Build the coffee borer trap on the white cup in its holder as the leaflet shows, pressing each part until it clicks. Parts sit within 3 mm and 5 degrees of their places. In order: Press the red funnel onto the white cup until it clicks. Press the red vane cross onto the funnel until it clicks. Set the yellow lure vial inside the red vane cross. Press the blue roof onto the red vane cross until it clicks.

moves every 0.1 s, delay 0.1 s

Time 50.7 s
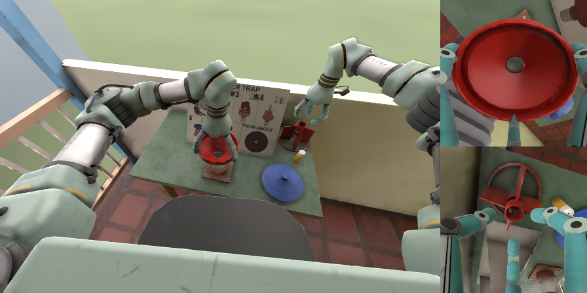C553 R593610374500600500453500412051t500466647i529517646m471516646e608546304 L497609334499600495525505597142t500580646i567462647m430461646e430565329

L499509499t497462505
L499510499t497462505
L499511499t497462505
L499511499t497462505i473515504
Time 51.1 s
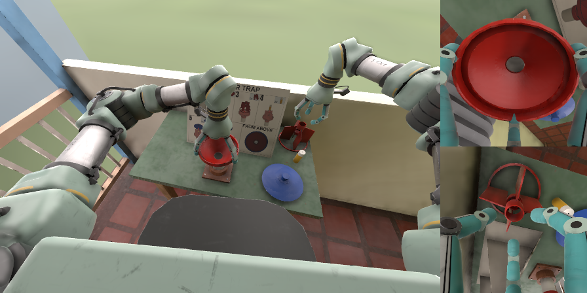C553 R593610374500600500453500412051t500466647i529517646m471516646e608546304 L498612334499600495525505597142t500580646i567462647m430461646e430567329

L499511499t497462505
L499511499t497462505
L499514499t497462505
L499516499t497462505
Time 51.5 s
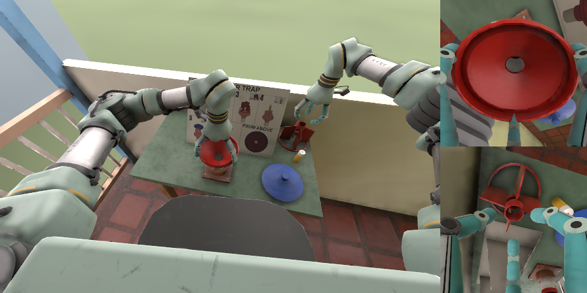C553 R593610374500600500453500412051t500466647i529517646m471516646e608546305 L498614334499600496525504597142t500580646i567462646m430461646e430568329

Lt500469505i450528501m547526504
L498515499
hold
hold
